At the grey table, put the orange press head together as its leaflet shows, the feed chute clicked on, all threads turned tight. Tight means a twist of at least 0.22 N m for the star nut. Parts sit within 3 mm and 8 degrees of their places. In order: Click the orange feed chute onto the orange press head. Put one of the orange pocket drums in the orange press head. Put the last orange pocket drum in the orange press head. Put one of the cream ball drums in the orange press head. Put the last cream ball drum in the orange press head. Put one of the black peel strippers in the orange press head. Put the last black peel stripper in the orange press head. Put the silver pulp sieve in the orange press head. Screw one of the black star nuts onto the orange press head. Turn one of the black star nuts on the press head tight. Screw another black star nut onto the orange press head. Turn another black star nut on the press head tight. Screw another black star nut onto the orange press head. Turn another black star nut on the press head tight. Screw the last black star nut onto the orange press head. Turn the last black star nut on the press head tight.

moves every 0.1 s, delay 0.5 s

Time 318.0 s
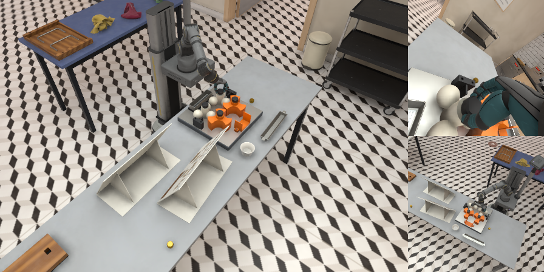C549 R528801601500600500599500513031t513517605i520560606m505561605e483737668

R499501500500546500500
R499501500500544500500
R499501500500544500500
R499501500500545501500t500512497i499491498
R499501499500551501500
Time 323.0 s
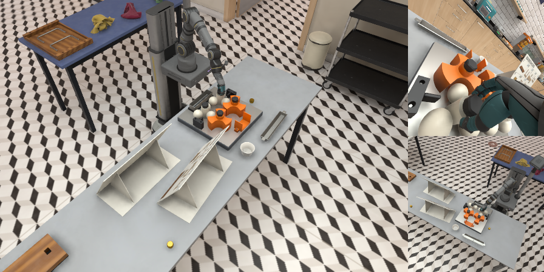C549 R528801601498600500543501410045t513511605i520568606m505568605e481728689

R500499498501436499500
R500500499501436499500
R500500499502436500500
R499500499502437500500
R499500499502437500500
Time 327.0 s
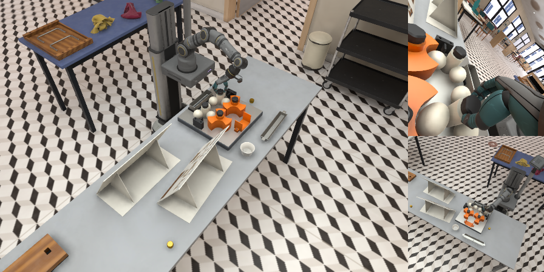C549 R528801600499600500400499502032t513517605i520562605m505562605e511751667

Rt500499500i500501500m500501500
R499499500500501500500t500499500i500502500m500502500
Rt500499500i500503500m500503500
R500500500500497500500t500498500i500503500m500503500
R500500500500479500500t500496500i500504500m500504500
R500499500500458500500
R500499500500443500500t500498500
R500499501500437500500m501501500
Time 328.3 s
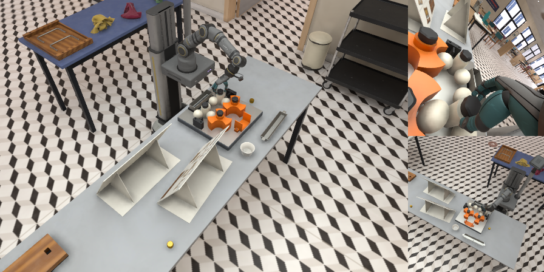C549 R528801600500600500409500459044t513511605i520568605m505567605e504739678

R500499500500445499500
R500499499500449499500
R499499498500453499500
R499499498499456499500
R499499498500454500500
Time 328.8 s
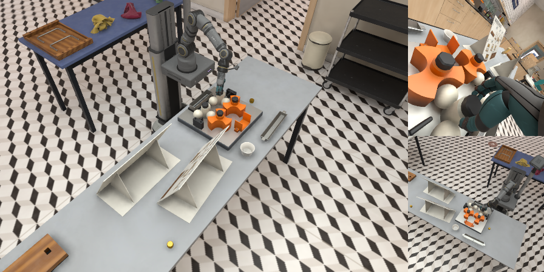C549 R528801601499600501483501402045t513511605i520568605m506568605e486729688

R500499498500450499500
R501499498500445499500
R501499498500441498500
R502499499501438498500
R501499499501437499500
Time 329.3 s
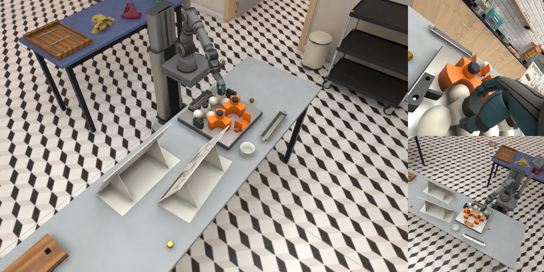C549 R528801601498600500560501420045t513511605i520568605m506568605e480728687

R501499499501436499500
R500500499501436499500
R500500499502436500500
R499501499501437500500
R499501500501445500500t500505500i500496500m500496500
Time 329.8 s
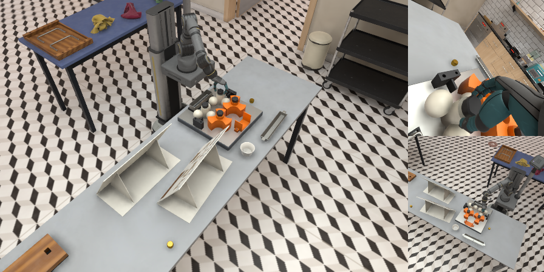C549 R528801601499600499599501486045t513511605i520568605m506568605e481734672

R499501500501464500500t500510500i500490500m500490500
R500500501t500506500i500493500m500494500
Rt500505499i500498499m500499499
R500499500500507500500t500509498i500498499m500498499
R500500500500527500500t501513497i499496499m500496498
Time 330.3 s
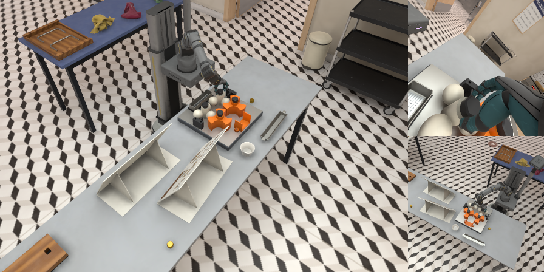C549 R528801600500600499561501579043t513511605i520567605m506567605e487753651

R500499500500547500500
R500499501500559500500t501513497i499493499m499493498
R500499501500563500500m499493499
R500499501500564500500
R500499500500564499500m500494499
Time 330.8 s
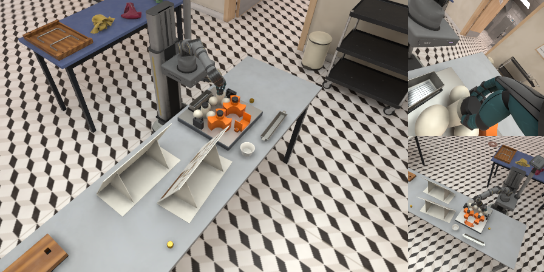C549 R528801600500600499558500582033t513517604i520562605m506563605e488754650

R500499500500564499500
R499499500500562500500
R499499500500560500500
R499499500499557501500
R500499500499552500500
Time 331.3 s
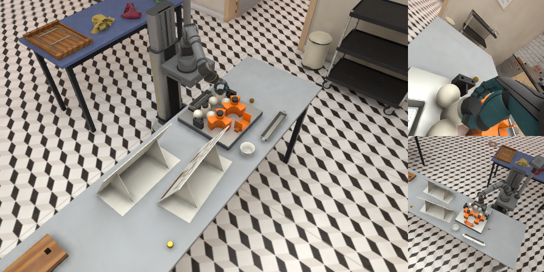C549 R528801600499600500599501512033t512517604i520561605m505562605e481735670

R500499501499547500500
R500499500499545500500
R501499500500546500500
R500499500499547500500t502511498m499491498
R500499500499551501500
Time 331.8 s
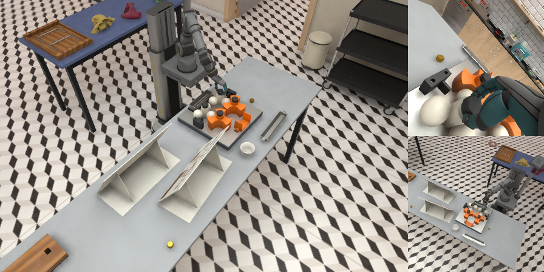C549 R528801601499600501570501428032t512518604i520563605m506563605e480728687

R500499499499557501500
R500499499500561501500
R500499499500564501500
R500499500500564502500
R500499500500564502500
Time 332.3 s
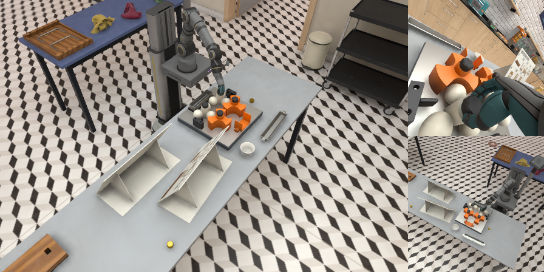C549 R528801601501600501507501400032t513518604i520563605m505564605e484729689

R500499500500563501500
R500499500500563500500
R500499501500551500500
R500499501500531501500
hold
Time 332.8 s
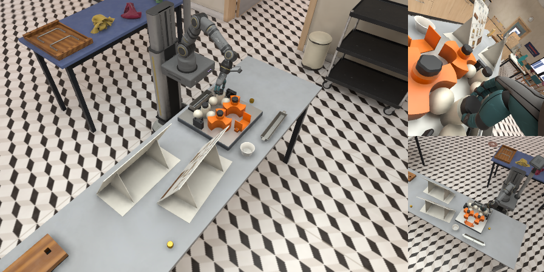C549 R528801600500600500424500436032t514517604i520562605m505562605e502738679

hold
hold
Rt500510498i500495499m500495498
Rt500503500i500498500m500498500
R500499500500500499500t500499500i500501500m500501500
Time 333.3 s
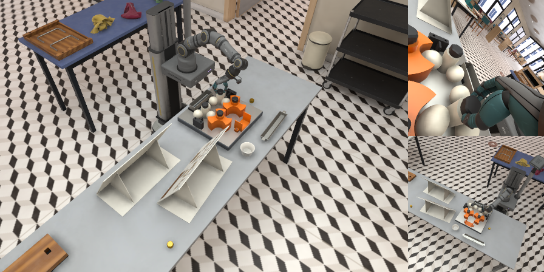C549 R528801600499600500400499506032t514517604i520562605m505562605e511752667

Rt500499500i500501500m500501500
R500499500500501500500t500498500i500502500m500502500
R499499500500497500500t500498500i500502500m500502500
R499500500500479500500t500496500i500504500m500504500
R499500500500458500500i500503500m500503500
R500499500500443500500t499497500
R500499500500437500500
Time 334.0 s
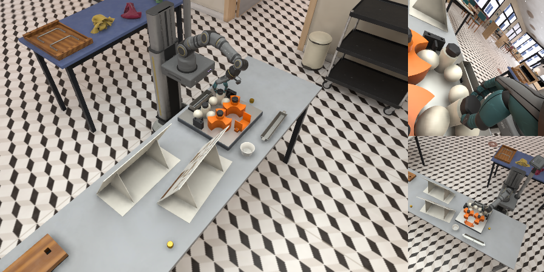C549 R528801601500600500400500506036t514515605i520564605m505564605e511752667

R500499500500436500500
R500499500500436500500
R501499501500436500500
R500500501500437500500
R500500500500441500500
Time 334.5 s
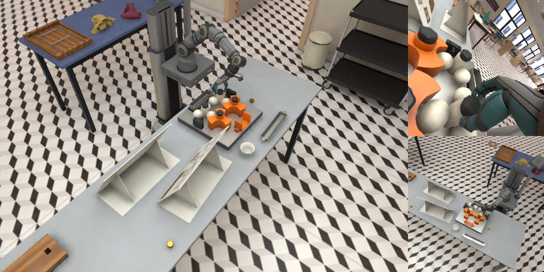C549 R528801600500600500409500459044t513511605i520567605m505568605e504739678

R500500500500445500500
R500499499500449500500
R499499499500452500500
R499498498500454499500
R499499498500452499500
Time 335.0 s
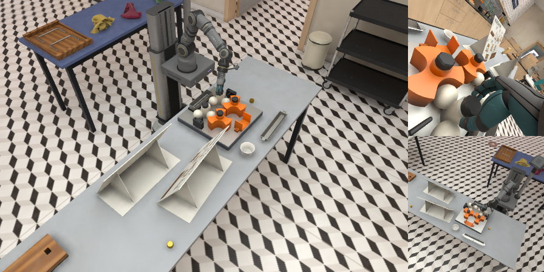C549 R528801601499600501491501400044t513511605i520567605m505568605e486729688

R500499497501449499500
R501499498501445499500
R502499498501441498500e498513460
R501499499501438498500
R500499499501436498500
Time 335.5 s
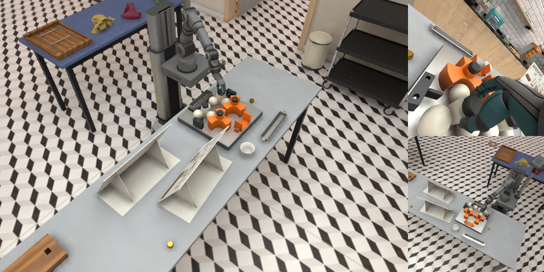C549 R528801601498600500555502417044t513511605i520567605m505568605e480728687

R500499499501436499500
R500500499502436499500
R500500499502436500500
R499501499502437500500
R499500500501446500500t500506500i500495500m500495500
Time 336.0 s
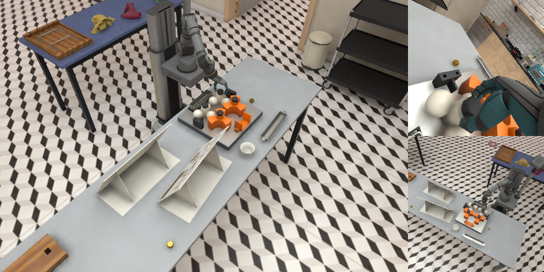C549 R528801601498600499600502498044t513511605i520567605m505568605e480734671

R500501500501467500500t500511500i500489500m500489500
R500500501501485500500t500504500i500499500m500498500
R500500501t500507499i499498500m500498499
R500500500500508500500t500512497i499497499m500497498
R500500500500530501500t500514497i499494499m500495498
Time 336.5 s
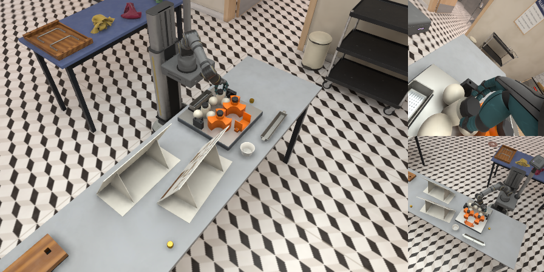C549 R528801600500600499560501580043t513512605i520567605m505567605e487753651

R501499501500549500500t500515497i500493499m500494499
R501499501500560500500
R501499501499563500500t501514497i499494499m500494499
R501499500499564500500
R500499500499564500500t502515497
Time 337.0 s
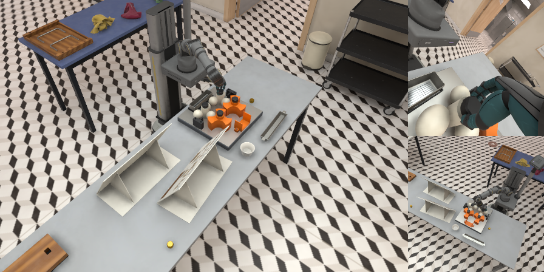C549 R528801600499600499554501584033t513517604i520562605m505562605e487754650

R500499500499563499500
R500499500499562500500
R500499500499559500500
R500500500500556500500
R500500500499551500500
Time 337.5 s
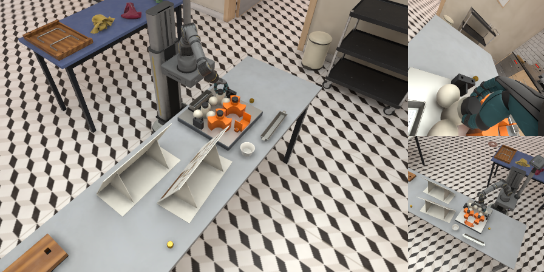C549 R528801601498600500600502510032t512517604i520561605m506561605e480735670

R500499500499548500500t503513498i499493499m499492498
R500499500499546500500
R500500499500548500500
R500500499499550501500
R500499499499554502500
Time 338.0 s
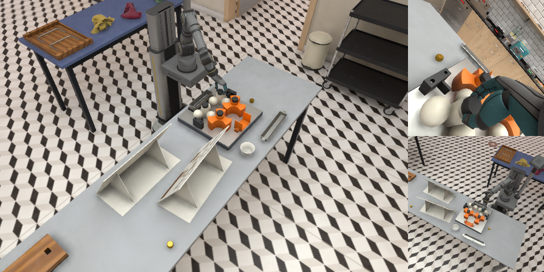C549 R528801601499600501568502427032t512518604i520562605m505563605e480728686

R500499499499559502500
R499499498499562502500
R499499499499564502500
R499499499499564502500
R499499500499564501500
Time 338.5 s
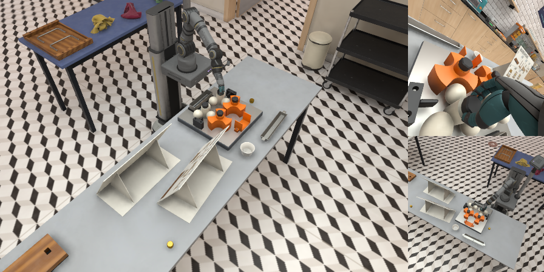C549 R528801601501600501502501400032t514519605i520563606m505563605e485729688

R499500500500563501500t499513497m500494498
R499500500500562500500
R499500500500545501500
R499499501500524501500
R499499501
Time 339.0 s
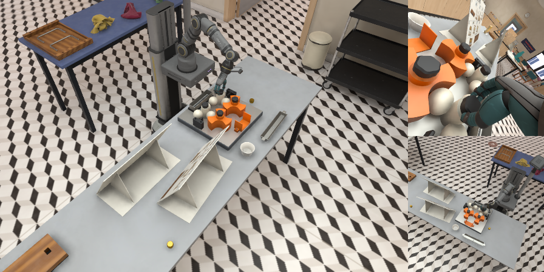C549 R528801600500600500414500448032t515518605i520562606m505561605e502738677

hold
R499499501500500500500
hold
hold
R499499500500500500500
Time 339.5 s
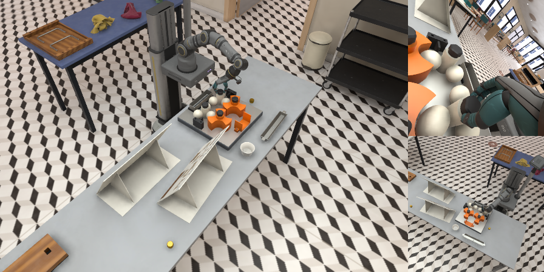C549 R528801600500600500400500505032t514517605i520562606m505561605e510751666

hold
hold
hold
R500499500500500500500
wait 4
R499499501t499508498i499496499m500497499
Rt500501500i500499500m500499500
Rt500499500i500501500m500501500
Rt500499500i500502500m500502500
Rt500499500i500503500m500503500
R500500500501497500500t500498500i500503500m500503500
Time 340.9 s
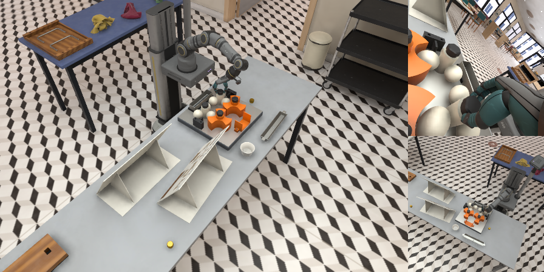C549 R528801600500600500400500506033t514517605i520562606m505562605e510752666

R500500500501479500500t499494500i500504500m500505500
R500500500500459500500m500503500
R500499501500444500500t499497500
R500499501500439500500t499500500
R500499500500438500500
R500499500500437500500m501500500
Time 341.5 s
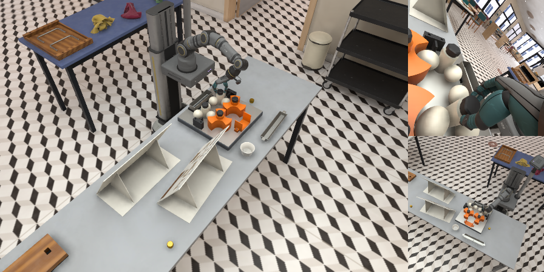C549 R528801600500600500400500500040t514513605i520566606m505566605e510750667

R500499500500437500500
R500499500500438500500
R500500500500441500500
R500500500500444499500
R499499500500448499500
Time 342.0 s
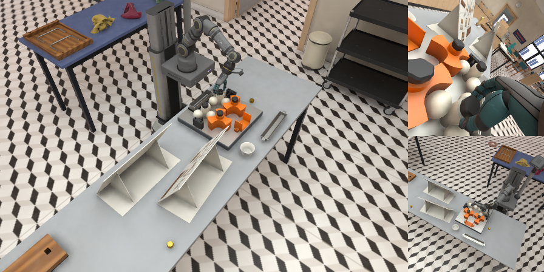C549 R528801600499600501445500416045t513510605i520568606m505568605e496734682

R499499498500452499500
R499499498500455500500
R500500498500454500500
R500499498500451499500
R501498498501447498500
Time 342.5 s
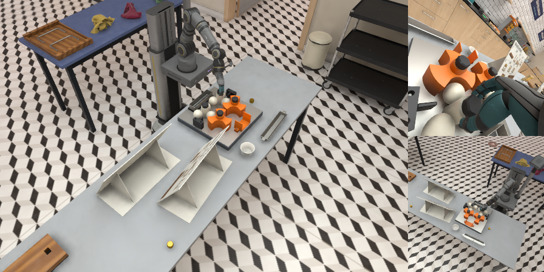C549 R528801601499600500529501404045t513510605i520568606m506568605e482728689

R501498498501442498500
R501499498501439499500
R501500499501438499500
R501500499501438499500
R500500500502438499500
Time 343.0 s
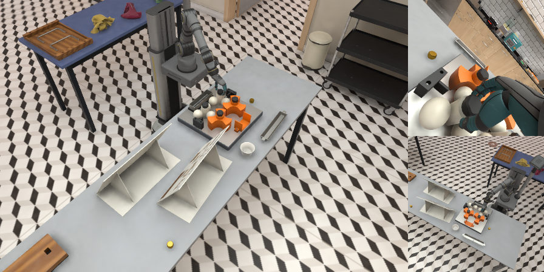C549 R528801601498600499586502449045t513510605i520568606m506568605e480729683

R499500499501449500500t500505500i500494500m500494500
R499500500501469500500t500511500i500488500m500489500
R500500500501487500500t500511500m500489500
Rt500505500i500499500m500497500
R500500500500511500500t500508498i499496498m499497498
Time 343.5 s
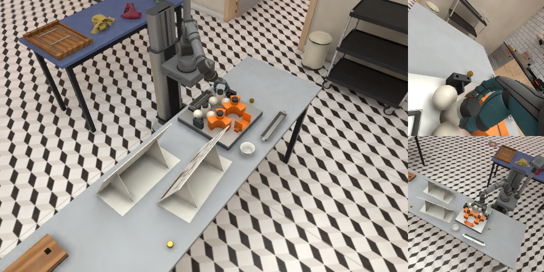C549 R528801600499600498595501531045t513510605i520568606m506568605e482739663

R500500500500534500500t501515496i498493498m499494497
R500500500500554500500t502521494i498489497m499491496
R500499500500565500500m500491497
R500499500500568500500i499489498
R499499500499568500500m500490498
